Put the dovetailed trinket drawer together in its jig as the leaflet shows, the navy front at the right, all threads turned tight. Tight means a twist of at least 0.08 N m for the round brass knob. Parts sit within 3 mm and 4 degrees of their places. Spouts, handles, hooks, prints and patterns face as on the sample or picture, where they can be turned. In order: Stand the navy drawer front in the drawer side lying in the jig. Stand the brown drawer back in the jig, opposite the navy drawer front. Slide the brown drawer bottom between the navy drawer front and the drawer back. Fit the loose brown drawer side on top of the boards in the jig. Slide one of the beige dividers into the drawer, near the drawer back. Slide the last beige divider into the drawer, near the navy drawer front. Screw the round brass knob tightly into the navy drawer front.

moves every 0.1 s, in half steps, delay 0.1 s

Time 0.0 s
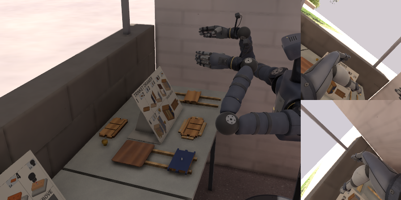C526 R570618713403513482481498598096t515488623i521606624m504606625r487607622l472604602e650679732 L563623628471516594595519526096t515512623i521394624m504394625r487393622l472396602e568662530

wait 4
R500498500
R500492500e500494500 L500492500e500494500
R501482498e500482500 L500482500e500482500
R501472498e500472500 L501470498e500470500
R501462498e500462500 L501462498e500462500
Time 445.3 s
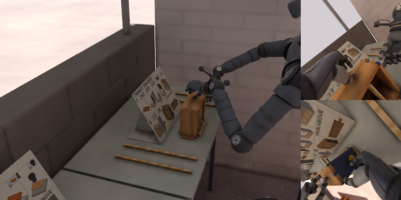C526 R564699664464501407469594513027t515516624i515572625m506544574r490540566l479539559e664649722 L547684643471586542548551429010t515471624i515436625m506456574r490460566l479461559e585688533

R475504506i500503501
R477512508i500505501 Lt501516502
R482520507i500506500
R489524504i500508500e485508494
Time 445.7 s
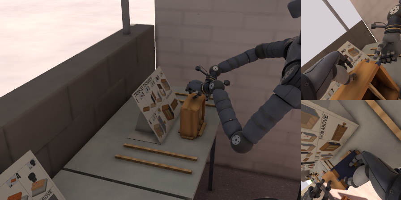C526 R559700666464501407469594513027t516516624i516572625m506544574r490540566l479539559e661651720 L547684643471586542548551429010t515471624i515436625m506456574r490460566l479461559e585688533

R494528501i499509500
R503528500i498509500
R511526496i498507500
R518522493i497504500
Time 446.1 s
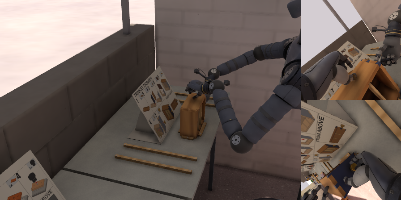C526 R558705666463501407468594513031t516516624i516581625m506544574r490540566l479539559e658653719 L547684643471586542548551429010t515471624i515436625m506456574r490460566l479461559e585688533

R520514493i498500500 Lt501515502
R520506493i499498500
R520498493i500496500
R519492492i500495500 Lt500515502
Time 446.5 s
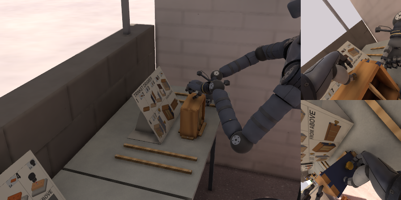C526 R563707664464501407469594513033t515516624i514584625m506544574r490540566l479539559e662653720 L547684643471586542548551429010t515471624i515436625m506456574r490460566l479461559e585688533

R515486494i500494500
R511480496i501493500
R504476498i502493500
R496474502i502492500 Lt501514502
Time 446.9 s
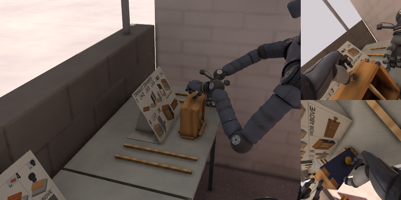C526 R566704663464501407469594513032t515516624i513581625m506544574r490540566l479539559e665651721 L547684643471586542548551429010t515471624i515436625m506456574r490460566l479461559e585688533

R488476503i502494500
R481480506i502496500
R477488508i502499500
R474496508i501501500
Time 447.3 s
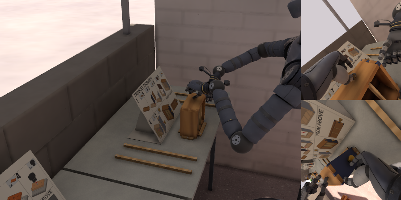C526 R564699664464501407469594513028t515516624i515573625m506544574r490540566l479539559e664649722 L547684643471586542548551429009t515471624i515436625m506456574r490460566l479461559e585688533

R476504509i501503500
R477512508i500505500
R481520506i500506501
R488524503i499507501
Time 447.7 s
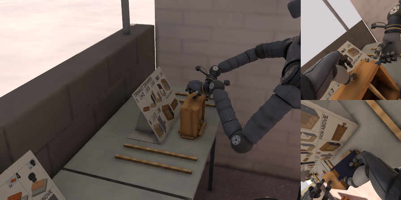C526 R559700666464501407469594513027t516516624i516572625m506544574r490540566l479539559e661651720 L547684643471586542548551429009t515471624i515436625m506456574r490460566l479461559e585688533

R496528502i499508501
R503528500i498508500
R511526496i498507500e501504498
R518522493i497504500 Lt500514502
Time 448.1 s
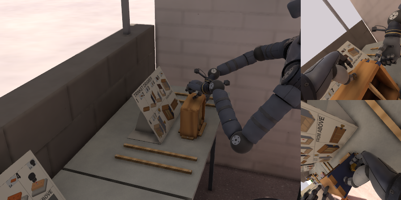C526 R558706666464501407468594513032t516516624i516582626m506544574r490540566l479539559e659654719 L547684643472586542548551429010t515471624i515436625m506456574r490460566l479461559e585687533

R520514493i498500500
R522508491i499497500 Lt500513502
R520498493i500496499
R518492493i500495499
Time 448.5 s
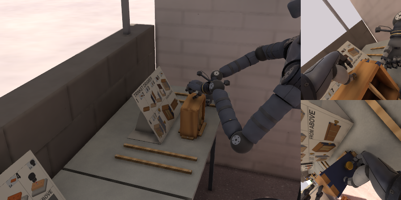C526 R563707664464501407469594513033t515516624i514583626m506544574r490540566l479539559e661654719 L547684643471586542548551429009t515471624i515436625m506456574r490460566l479461559e585687533

R515486494i501495500
R511480496i501494500
R504476498i502494500
R496474502i502493500
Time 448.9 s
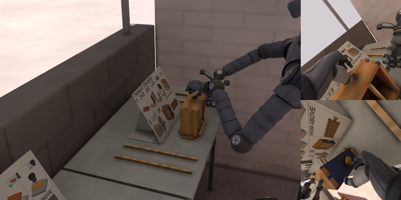C526 R566703663464501407469594513031t515516624i514580625m506544574r490540566l479539559e665651721 L547684643471586542548551429009t515470624i515436625m506456574r490460566l479461559e585687533

R486476505i502494500
R480480507
R476488509
R476496509i501502501
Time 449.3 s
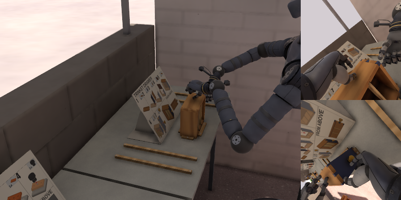C526 R564699664463501407469594513028t515516624i515573625m506544574r490540566l479539559e664649721 L547684643471586542548551429009t515470624i515436625m506456574r490460566l479461559e585687533

R477504508
R477512508i500505501 Lt501514502
R481520506i500505500
R488526503i499507500
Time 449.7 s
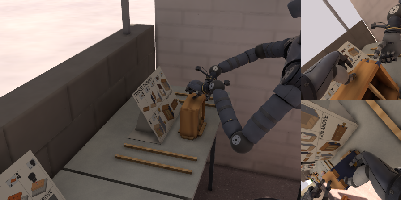C526 R559700666464501407469594513027t516516624i516572625m506544574r490540566l479539559e660651720 L547684643471586542548551429009t515470624i515436625m506456574r490460566l479461559e585687533

R494528501i499508500
R504528498i498508500
R511526496i498507500
R518522493
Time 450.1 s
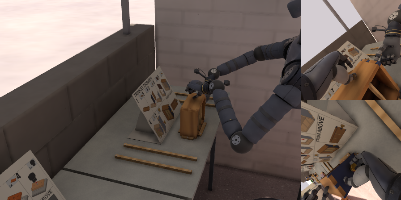C526 R558705666463501407468594513031t516516624i516581625m506544574r490540566l479539559e659653719 L547684643472586542548551429009t516470624i515436625m506456574r490460566l479461559e585687533

R520512493i498500500
R520506493i499498500e512492507 Lt500514502
R508510496i499496500
R486518505i500495500
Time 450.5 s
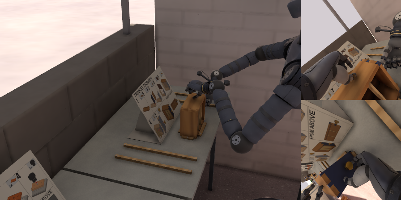C526 R562708665464501407469594513033t515516624i514583625m506544574r490540566l479539559e661654719 L547684643471586542548551429009t515470624i515436625m506456574r490460566l479461559e585688533

R480520507i501496500
R488512506i501497500
R496504502
hold
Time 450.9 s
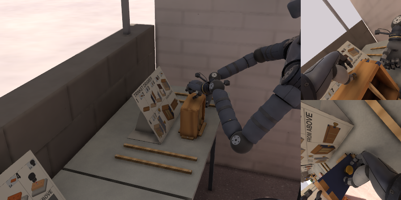C526 R559710666464501407469594513030t515516624i515578625m506544574r490540566l479539559e659656718 L547684643472586542548551429009t515470624i515436625m506456574r490460566l479461559e585688533

hold
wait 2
R496500502
hold
hold
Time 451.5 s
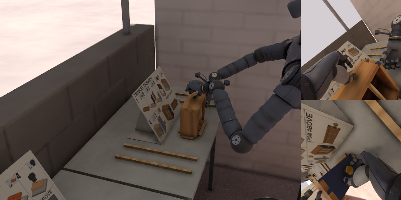C526 R559710666464501407469594513030t515516624i515578625m506544574r490540566l479539559e659656718 L547684643471586542548551429009t515470624i515436625m506456574r490460566l479461559e585688533

hold
Rt499504500i500495500
hold
Rt499504500i500495500
Rt500504500i500495500 Lt500515501
Rt500504500i500495500
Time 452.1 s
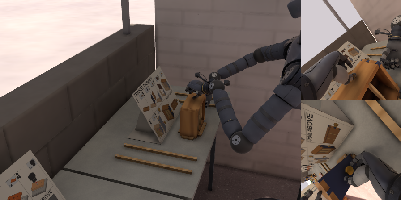C526 R559710666464501407469594513024t515519624i515573625m506544574r490540566l479539559e659656718 L547684643471586542548551429009t515470624i515436625m506456574r490460566l479461559e585688533

Rt500504500i500495500
Rt500504500i500495500
Rt500504500i500499500
Rt500505500 Lt500514502
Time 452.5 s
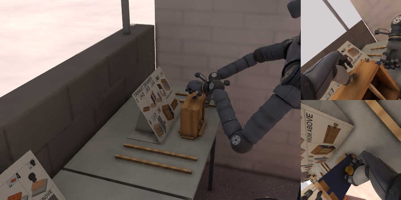C526 R559710666464501407469594513018t515524624i515569626m506544574r490540566l479539559e659656718 L547684643471586542548551429010t515471623i515436625m506456574r490460566l479461559e585688533

Rt500505500
Rt501504499i501492499 Lt500513503
Rt501509498i502487497m500500497r500500498l500501498
Rt501513496i502482495r500500497l501500497
Ri502484495m500500497l501501497
Rt501514496i502483495m500500497r500500497l501501497
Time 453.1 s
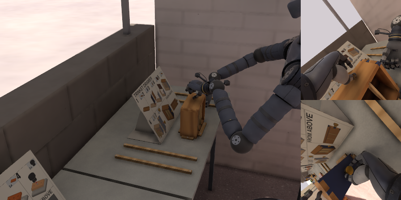C526 R559710666464501407469594513014t515527624i515567625m506544571r490540564l479539557e659656718 L547684643471586542548551429009t515470624i515436625m506456574r490460566l479461559e585688533

Ri502484496m500500497r500500497
Rm500500497l500500498
Rm500500497r500500497l500500498
hold
Rm500500497r500501497l500501498
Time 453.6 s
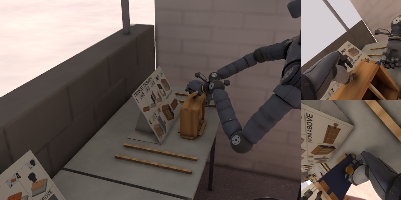C526 R559710666464501407469594513014t515527624i515567626m507544567r490540560l479540554e659656718 L547684643472586542548551429009t515470624i515436625m506456574r490460566l479461559e585688533

hold
Rm500500497l500501498
Rm500501498r499501499
hold
hold
Rr500501499
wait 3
Lt500514501
Lt499514501
R501500498
hold
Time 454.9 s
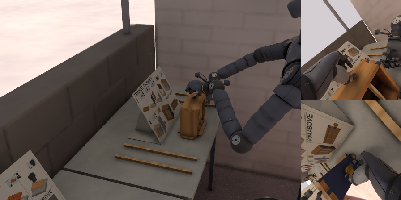C526 R559710666463501407469594513014t515527624i515567626m507545563r490542556l478541551e659656718 L547684643472586542548551429010t515471624i515436625m506456574r490460566l479461559e585688533

hold
Ri502486497m500500501r500500501
Rt500501499i500499499m500500502l500500501
Rt500495500i500505500m500500503r500499502l500499502
Rt495496500i504504500r500499502 Lt500513502
Rt489499500i511500500m500500502r500499503l501499502
R499502502t484504500i515495500m500500502l501500502
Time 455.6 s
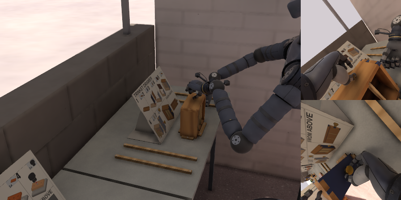C526 R559710666464501407469594513019t514524624i516571626m507545566r490541558l478541553e659656718 L547684643472586542548551429010t515471624i515436625m506456574r490460566l479461559e585688533

Rt485508500i514492500r500500502
Rt493509500i507491499m500500502
Rt503512500i498489498r500500501l500500501
Rt511515498i492485496 Lt500512503
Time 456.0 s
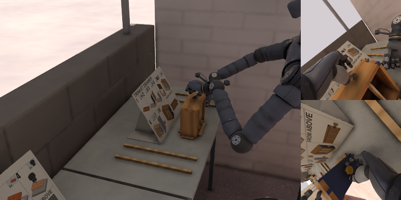C526 R559710666464501407469594513007t497531624i532562625m507545568r490541561l479540555e659656718 L547684643471586542548551429010t515471624i515436625m506456574r490460566l479461559e585688533

Rt514510500r500500501
Rt513509499i493489497m500500501
Rt513509499
Rt513510498i493489496l500500501
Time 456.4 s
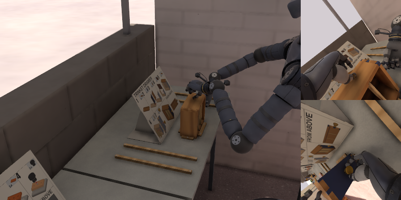C526 R560711666464501407469594513005t501533625i529562626m507545569r490541562l478540555e659656718 L547684643471586542548551429009t515470625i515436625m506456574r490460566l479461559e585688533

Rt513511497i493488495
Rt513512496i492487495 Lt501514501
Rt513514495i493486495
Rt512515495i494485495 Lt500514501
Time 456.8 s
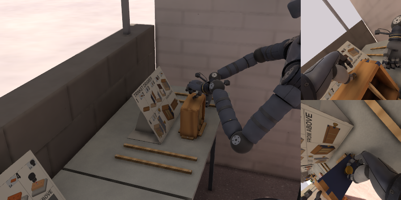C526 R560711666464501407469594513011t507529625i524565626m507545569r490541562l478540556e659656718 L547684643472586542548551429009t515470625i515436625m506456574r490460566l479461559e585688533

Ri496485495l501500500
Rt503500499i496501499
Rt501498499i499503500
Rt500495499i500504500
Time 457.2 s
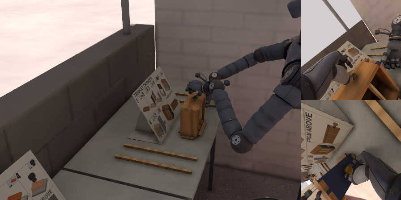C526 R560711666464501407469594513014t516527625i515568626m507545569r490541562l479540556e659656718 L547684643471586542548551429009t515471624i515436625m506456574r490460566l479461559e585688533

Rt498496500i503503500r500500501
Rt492499500i508501500
Rt485504500i513497500
Rt484508500i515493500
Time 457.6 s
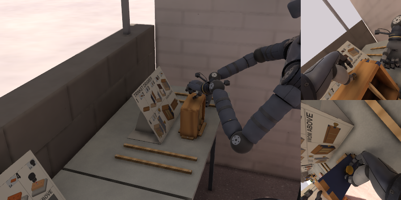C526 R559710666464501407469594513021t513523624i518572626m507545569r490541563l479540556e659656718 L547684643471586542548551429009t515471624i515436625m506456574r490460566l479461559e585688533

Rt489509500i510491500
Rt500511500i502489499
Rt508514499i494486497
Rt512515498i492485495 Lt500513502
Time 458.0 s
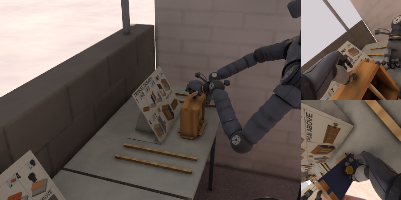C526 R559710666464501407469594513007t498532624i532562626m507545569r490541563l479540556e659656718 L547684643471586542548551429009t515471624i515436625m506456574r490460566l479461559e585688533

Rt513509499i493489496
Ri493489496
Rt514509498i493489496
Rt513510497i492489495
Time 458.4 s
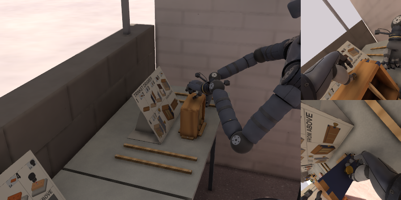C526 R559711666464501407469594513006t502533625i529562626m507545569r490541563l479540556e659656718 L547684643471586542548551429009t515471624i515436625m506456574r490460566l479461559e585688533

Rt513512496i492488495
Rt513513496i492487495
Rt512515495i494486495
Rt511516495
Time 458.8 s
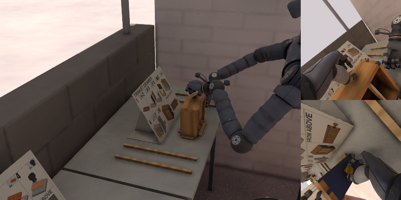C526 R559711666464501407469594513013t510528625i520566626m507545569r490541563l479540556e659656718 L547684643472586542548551429009t515471624i515436625m506456574r490460566l479461559e585688533

Ri498485496
Rt502499499i498501500
Rt500496499i499504500
Rt499495500i501504500
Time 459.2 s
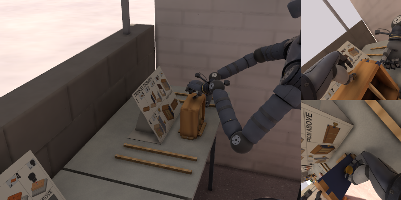C526 R560711666464501407469594513014t516527625i515568626m507545569r490541563l479540556e659656718 L547684643471586542548551429009t515471624i515436625m506456574r490460566l479461559e585688533

Rt494497500i506502500
Rt488501500i512498500
Rt483506500i515494500 Lt500513503
Rt486508500i513492500
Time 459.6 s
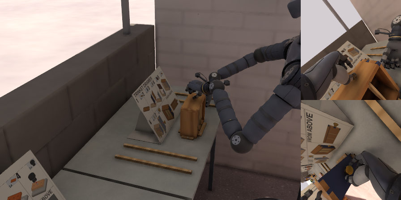C526 R559710666464501407469594513020t510523624i521571626m507545569r490541563l479540556e659656718 L547684643471586542548551429009t515470624i515436625m506456574r490460566l479461559e585688533

Rt495510500i505491499
Rt505513499i496488497 Lt500514502
Rt512516498i492485496
Rt513510500i492488497
